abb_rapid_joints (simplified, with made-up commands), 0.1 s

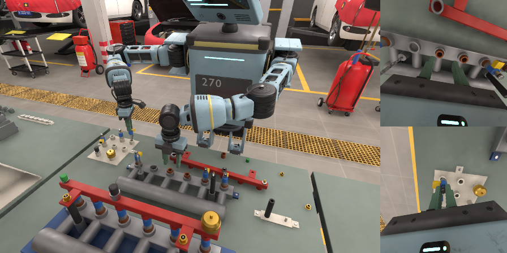R joints 88 87 -96 128 78 -77 112, 298 -406 956, 1 0 -100, 94 34 1, 11. L joints 91 -9 -96 62 -95 81 -108, 455 -112 948, 1 -1 -100, 1 100 -1, 42. Torso joints 509. Base. Camera 983 139 1486, -80 -27 -54, -32 95 0
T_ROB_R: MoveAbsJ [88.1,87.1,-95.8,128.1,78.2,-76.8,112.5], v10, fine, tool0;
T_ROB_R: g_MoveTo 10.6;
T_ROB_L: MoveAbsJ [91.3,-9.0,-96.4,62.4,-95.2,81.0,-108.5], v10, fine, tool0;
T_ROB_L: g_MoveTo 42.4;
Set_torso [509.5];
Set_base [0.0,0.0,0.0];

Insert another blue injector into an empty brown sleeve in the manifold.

T_ROB_R: MoveAbsJ [90.0,80.9,-92.7,129.1,80.6,-81.7,119.1], v300, fine, tool0;
T_ROB_R: g_MoveTo 0.0;
T_ROB_L: MoveAbsJ [95.7,0.6,-94.0,73.4,-92.6,84.4,-107.6], v500, fine, tool0;
Set_base [0.0,-0.1,0.0];
